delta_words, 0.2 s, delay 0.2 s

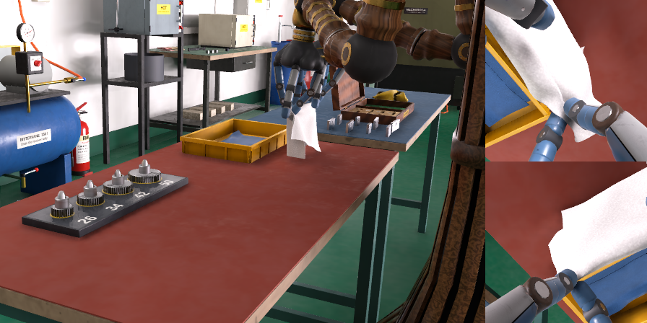R 241 262 1775, -10 99 1, -97 -11 20, 0, tips 0 4 177, 115 0 177, 0 22 175, -115 0 177. L 143 261 1589, -11 99 1, 97 11 -21, 0, tips 0 10 181, 115 0 177, 1 -10 183, -116 0 177. Base. Camera 424, 1 26 97, 100 -4 0

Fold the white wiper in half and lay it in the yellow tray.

R left 80 down 18 away 47 tipaway 1t500502498m500496498r499500500 L left 81 down 18 away 47 tipaway 1 tipright 1t500486492i500500501m499519490r500500500 B500500500
